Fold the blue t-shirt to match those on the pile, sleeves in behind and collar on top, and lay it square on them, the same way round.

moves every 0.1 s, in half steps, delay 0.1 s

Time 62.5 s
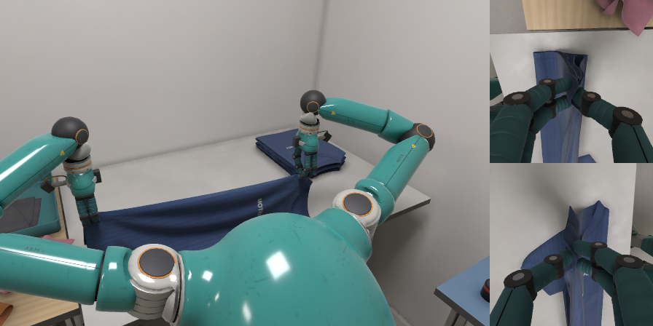C529 R551639490498600504541504409000t500494646i512510646m488512647e622598469 L409637425498600503459497591000t500508645i512493646m488494646e387599356

R490526523497500499500 L490528523497500499500
R489528522 L489528522
R489528522 L489528520
R490528523 L491528521499500498500
R489528522499500498500 L489528522
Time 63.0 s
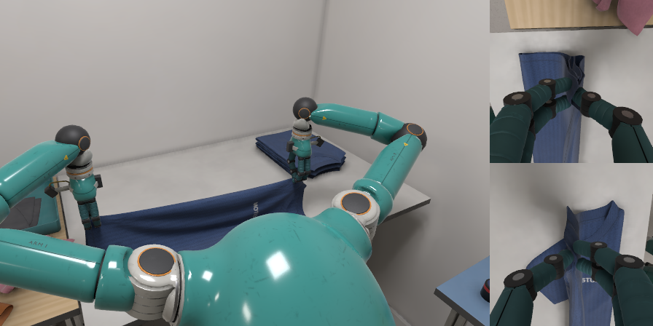C529 R548648497499600502541502409000t500494646i512510646m488512647e618600473 L406646432499600501459499591000t500508645i512493646m488494646e386601362

R489528522 L489528522498500501500
R490528523498500501500 L489528522498500501500
R490526523 L488526524
R490524523 L488524524
R489522526 L488522524
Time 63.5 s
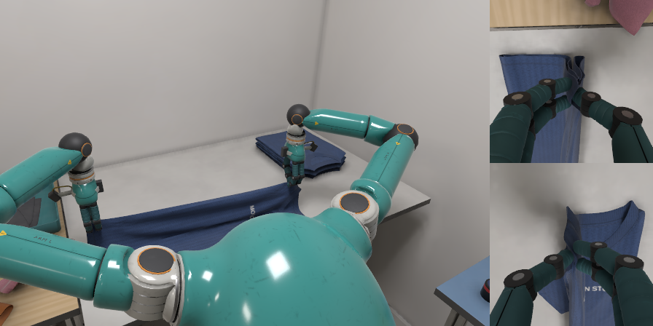C529 R545655503499600500541501409000t500494646i512510646m488512647e615602477 L403654439500600499458500591000t500508645i512493646m488494646e385603368

R487520527e481500512 L487522527
R486520529 L486520529e502502525
R486518529 L486518529
R488518529 L488518529
R486518529 L488518529
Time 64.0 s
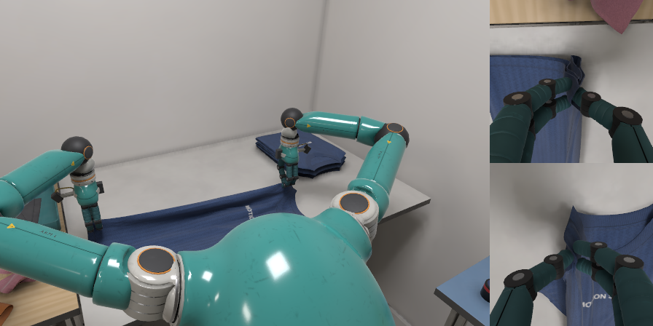C529 R542660510499600500541501409000t500494646i512510646m488512647e611603480 L400659446500600500458500591000t500508645i512493646m488494646e386604373

R486516529 L486516529
R486516529 L484518530
R486518529 L484518530
R486520529499500498500 L485520528500500500500
R488520529 L487520527497500499500
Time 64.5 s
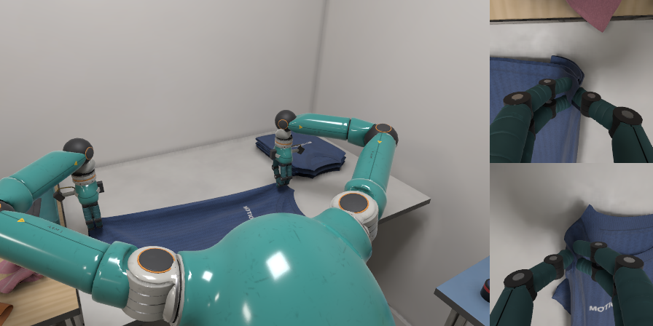C529 R538666519499600500541500409000t500494646i512510646m488512647e603606485 L396664455500600500458500591000t500508645i512493646m488494646e386608382

R488520529499500498500 L487522527
R487522527497500499500 L487522527497500499500
R488524524 L487524527
R490522523497500499500 L488524524
R493514516 L493514514500500500500
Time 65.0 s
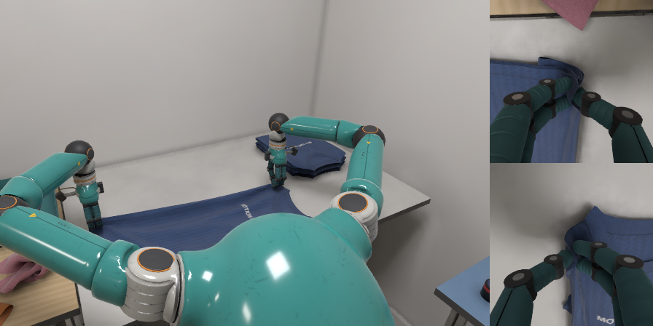C529 R535671526501600498541498409000t500494646i512510646m488512647e598609488 L392670461501600497458503591000t500508645i512493646m488494646e388610389

hold
hold
hold
L500500500
hold
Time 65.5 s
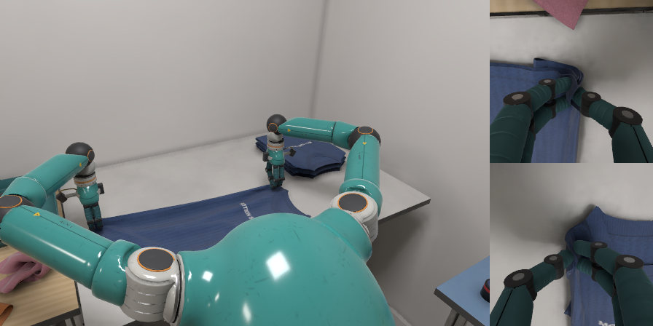C529 R534673528501600497541497409000t500494646i512510646m488512647e596610489 L392672463501600497458503591000t500508645i512493646m488494646e388611391

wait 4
L499500503498500501500
R497502508 L495502509497500499500
R493506516 L493506516
R492508518497500499500 L491508521
R492508516 L491508521498500501500
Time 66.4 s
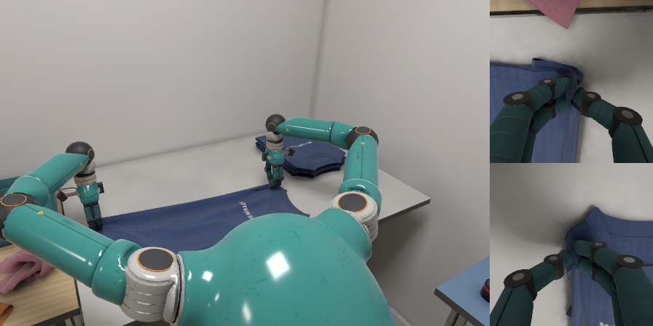C529 R533674531501600496541496409000t500494646i512510646m488512647e593611490 L390673466502600496458505591000t500508645i512493646m488494646e389613394

R492508516 L490508519
R492506518499500498500 L490508519
R492506518 L490508519499500498500
R492506516497502499500 L490506519497500499500
R492508516 L491506521
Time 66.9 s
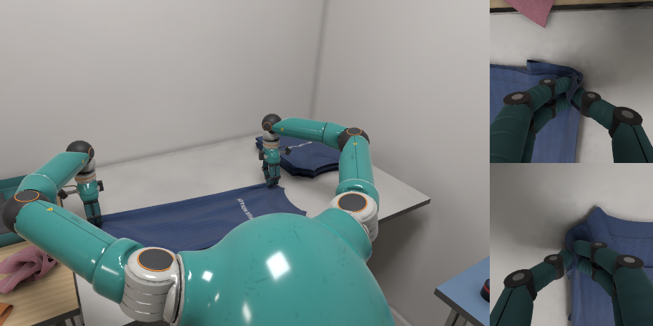C529 R531676535502600495541494409000t500494646i512510646m488512647e587613492 L388675471503600494458507591000t500508645i512493646m488494646e392615401

R493506516 L492506518
R496504510 L494504511500500500500
hold
hold
hold
hold
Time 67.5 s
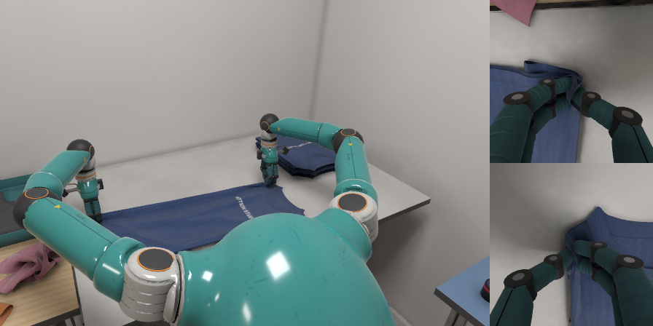C529 R530677537502600495541494409000t500494646i512510646m488512647e585613493 L387675474503600494458507591000t500508645i512493646m488494646e394616404

hold
R503488497 L503490497
R505478491 L503478492e496482491
R504472490 L504472490
R504472490501500502500 L504472490503500501500
R505472491 L505474491
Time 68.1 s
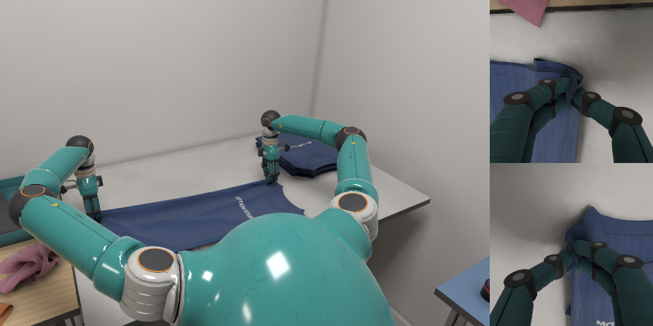C529 R531671535502600495541495409000t500494646i512510646m488512647e587611492 L388670472502600495458506591000t500508645i512493646m488494646e393612401

R505472491502500499500 L503472492
R503472492 L503472490
R503472492501500502500e509482494 L503472490
R504472490501500502500e510480494 L503472492503500501500
R504472494 L504472494
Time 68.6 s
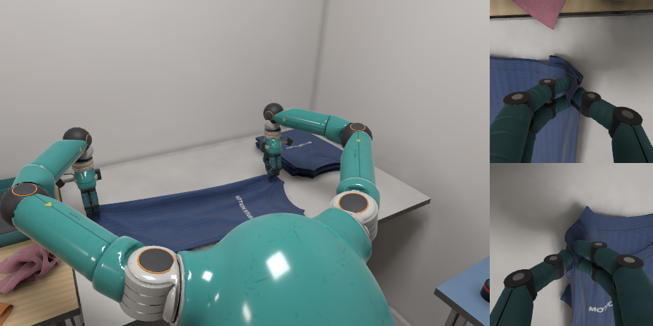C529 R532663533501600496541496409000t500494646i512510646m488512647e590607490 L389662470502600496458504591000t500508645i512493646m488494646e392609398

R501474497 L501474497
R499478503 L499478503
R495478513502500499500 L495478513
R492482518 L491482521
R495490513 L493490516
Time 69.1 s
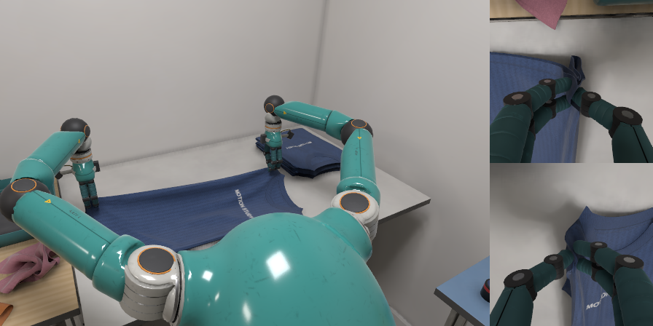C529 R531658534501600497541497409000t500494646i512510646m488512647e589605490 L388656471502600496458504591000t500508645i512493646m488494646e393607399

hold
hold
hold
hold
hold
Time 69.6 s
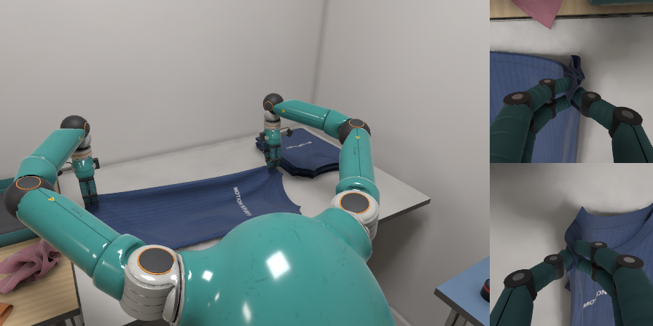C529 R531657535502600497541497409000t500494646i512510646m488512647e587604490 L388656472502600496458504591000t500508645i512493646m488494646e394606401

hold
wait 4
R495506509 L495506509
R492512516 L492512516
R491516521 L490516519
R491516521 L490516519
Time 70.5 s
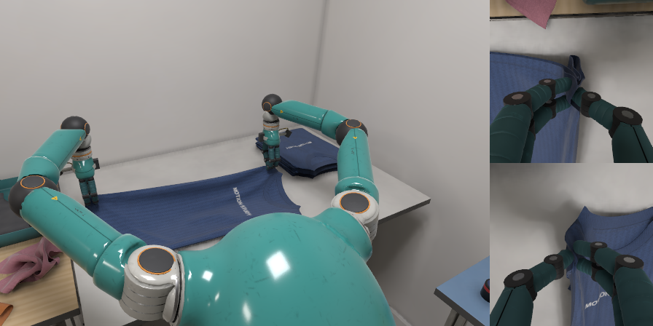C529 R529659538502600497541497409000t500494646i512510646m488512647e584606491 L386658475502600496458504591000t500508645i512493646m488494646e395608404

R492516518 L492516516
R493516516 L492516516501500502500
R493518516 L492518516
R493520514 L493520516
R493520514 L493520514
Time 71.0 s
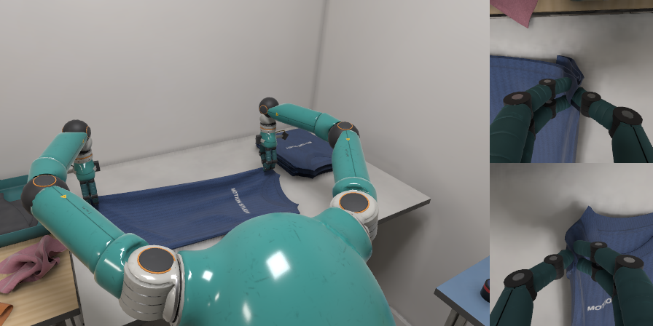C529 R527663543501600497541497409000t500494646i512510646m488512647e580608492 L384662479501600496458504591000t500508645i512493646m488494646e397610408

R495520515 L492520512
R493520514 L495520513
R493520514 L495520513
R495520513 L493520514
R495520513 L493522514
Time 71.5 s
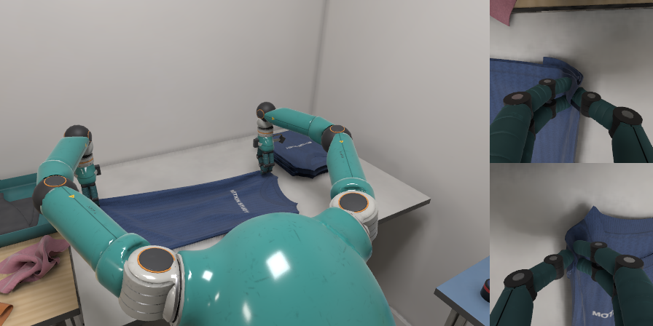C529 R526669546501600497541497409000t500494646i512510646m488512647e576611493 L383668483501600496458504591000t500508645i512493646m488494646e400613413

R495520513 L495522513
R495520513 L494520511
R497512508 L496512506
R499504503
hold
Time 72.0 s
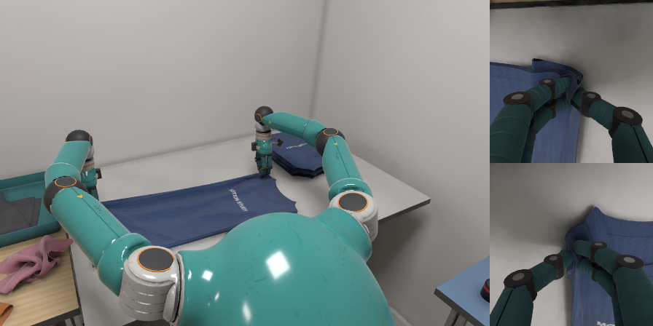C529 R524673549501600497541497409000t500494646i512510646m488512647e572614494 L381673486501600496458504591000t500508645i512493646m488494646e403616417

hold
hold
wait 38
R499504503501500502500 L498504505
R498508505 L496508510
R497510508 L496510510503500501500
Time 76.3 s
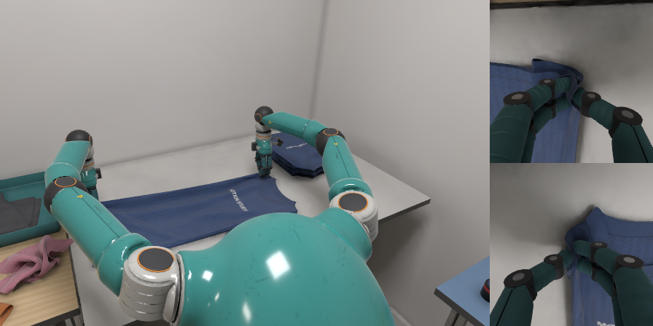C529 R524674550501600498541498409000t500494646i512510646m488512647e572615494 L381673486501600496458504591000t500508645i512493646m488494646e404617419

R495510509502500499500 L496510510
R497510508 L493510509
R499510507503500501500 L496510510
R498506505 L498506505501500502500
hold
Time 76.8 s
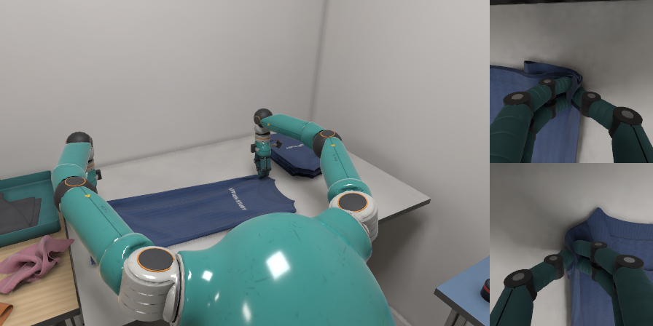C529 R523676552501600499541499409000t500494646i512510646m488512647e570616494 L380675489501600497458503591000t500508645i512493646m488494646e407619421

hold
hold
hold
hold
L499500503
R499500503t500524484i500483491m500480490 Lt500477486i500517490m500517490
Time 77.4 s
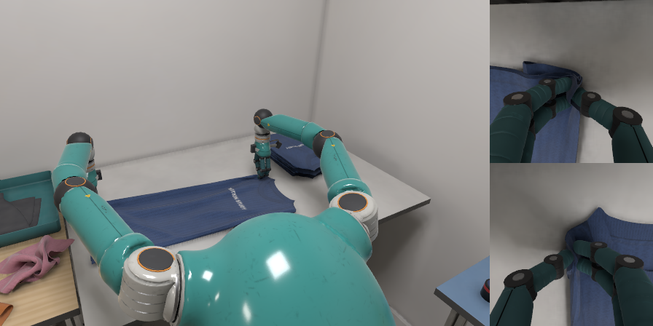C529 R523676552500600499541499409000t500494646i512510646m488512647e570616494 L380675489500600498458502591000t500508645i512493646m488494646e407619421

Rt500500496i500502498m500499497 L500500504t500500497i500497498m500497498
R499500503t500477500i500520501m500518500 L497500503t500522500i500477500m500477500
R500498504t500471500i500524501m500523500 L497500503502500499500t500529501i500473501m500473501
R498496505503500501500t500471501i500523501m500523501 L498498505504500500500t500527502i500474501m500473501
R497496503505500502500t500486500i500512500m500511500 L498496505505500502500t500513501i500487500m500487500
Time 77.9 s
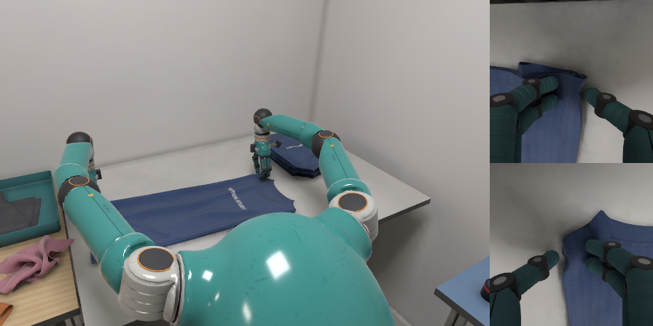C529 R523676553500600500541500409045t500468645i512531647m488531646e569616494 L379675491500600499458501591045t500532645i512470647m488470647e407619422

R499494503505500502500t500496500i500504500 L499494503503500503500t500504500i500496500
R499492503503500503500 L501492502503500503500
R499490503503500503500 L499488503505500502500t500499500m500501500
R501484502505500502500 L498484501
R500480500505500502500 L500480500504500500500
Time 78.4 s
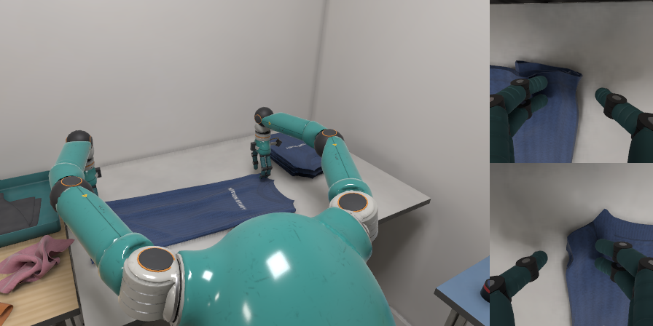C529 R523674554498600504541504409053t500464645i512535647m488534646e571615494 L379673491498600503458496591053t500536645i512465647m488465646e405617419

R501476497 L501474497505500502500
R502470495503500501500 L502470495
R503462492505500502500 L505464491503500501500
R506456489 L506456489504500500500
R508452482503500501500 L508450484
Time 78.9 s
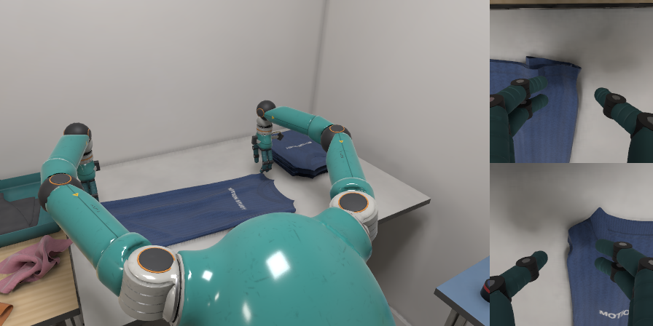C529 R523666552496600508541509409053t500464645i512535647m488534646e575611493 L380665490497600507458493591053t500535646i512465647m488466646e402613415

R509448475 L512448476
R518446465 L516446465
R522446454 L521446455
R527450444e551468482 L527450444
R526456442 L528456441e477470438
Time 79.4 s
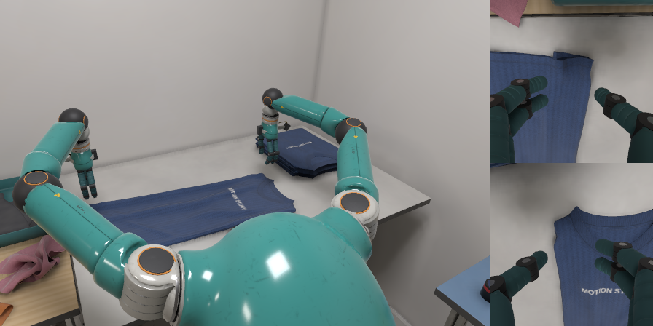C529 R528650541496599509541510409053t500464645i512535647m488534646e588602489 L385649479496600508458491590053t500535646i512465647m488466646e395604401

R517474463 L517474463
L504492490
hold
L499502503
hold
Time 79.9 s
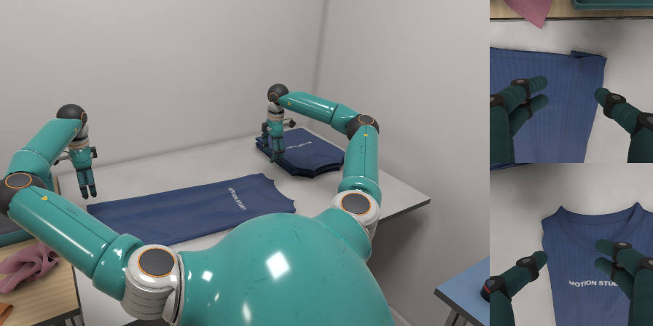C529 R530647536496600509541510409053t500464645i512535647m488534646e592600488 L387646474497600508458492590052t500535646i512465647m488466646e393602397

R501502497
Re502494499 L500502500e500496500
Re500488500 Le499490498
R498502501e500486500 L500502500e499486498
Re500482500 L500504500e499484498
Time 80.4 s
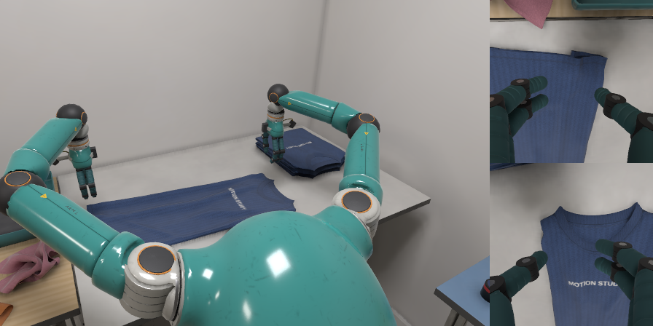C529 R530647536496600509541509409053t500464645i512535647m488534646e592599488 L387645474497600508458492590052t500535646i512465647m488466646e393601396

Re501478497 Le501480497
R501502502e501476497 Le502478499
Re499474498 Le502476499
Re498468496 L500502500e504470498
R500506500e497472497 Le504474500
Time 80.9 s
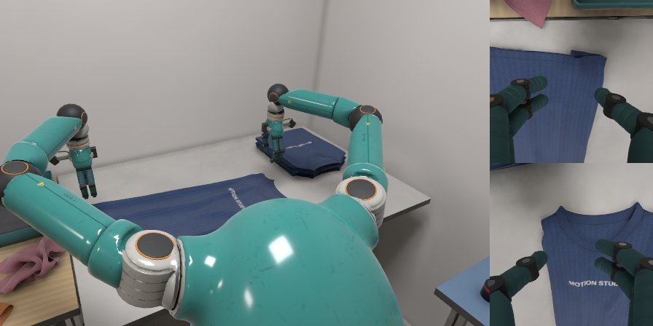C529 R530647536496600509541510409053t500464645i512535647m488534646e592593487 L387645474497600508458492591052t500535646i512465647m488466646e393595396

Re496474495 Le506476500
Re496474495 Le509474501
Re493472494 Le512472502
Re490466491 Le514468503
Re487468490 Le517472504
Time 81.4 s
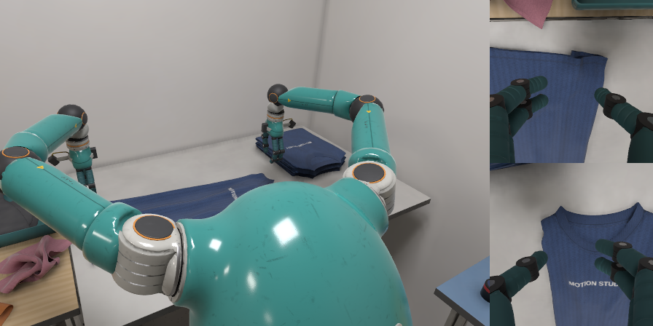C529 R530647536496600509541510409053t500464645i512535647m488534646e591585485 L387646474497600508458492590052t500535646i512465647m488466646e395587396

Re487474488 L499502498e519476503
R500498500e489478489 Le519480503
Re490484491 L502500499e517486504
L502502499e512492504
R500494500 L501494502e509490501
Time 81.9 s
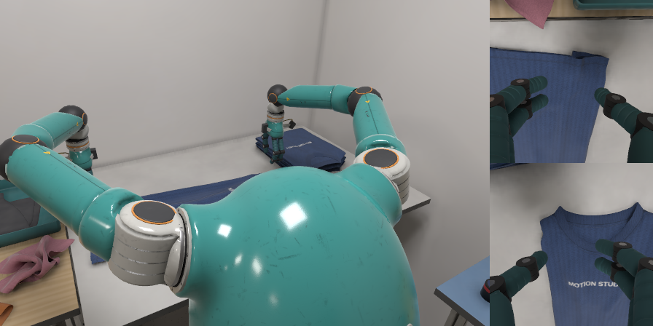C529 R530647536496600508541509409053t500464645i512535647m488534646e587577482 L387646474497600507458492591052t500535646i512465647m488466646e401580397

L500496500e504494500
L500496500e502498499
hold
hold
hold
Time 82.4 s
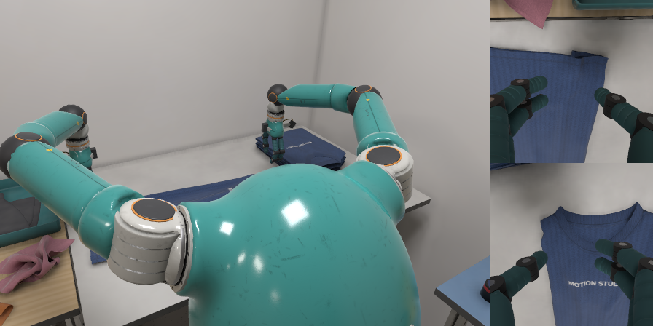C529 R530647536496600508541509409053t500464645i512535647m488534646e587577482 L387646474497600507458492591052t500535646i512465647m488466646e402580397

hold
R500496500
R503498497 L504496498 B501500501
R508498493 L507498495 B504501502
R513498488 L509498494500502500500 B506501502
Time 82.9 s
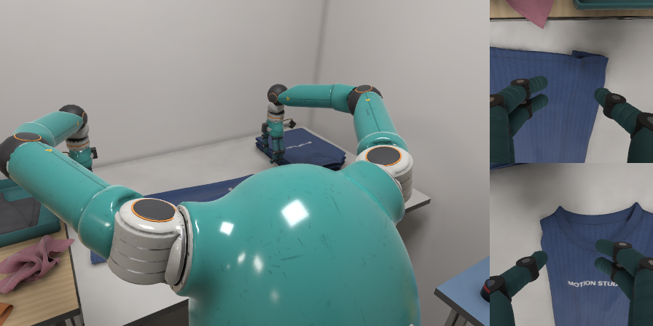C529 R531647536496600509541509409053t500464645i512535647m488534646e587576482 L387646474497600508458492590052t500535646i512465647m488466646e402580396

R514498488 L510500494 B508500503
R519500484500502500500 L515498490500502500500 B510500504
R524498479 L519496488 B512500505
R525498477500502500500 L521498487500502500500 B513500505
R524500475 L521500487500502500500 B514501505
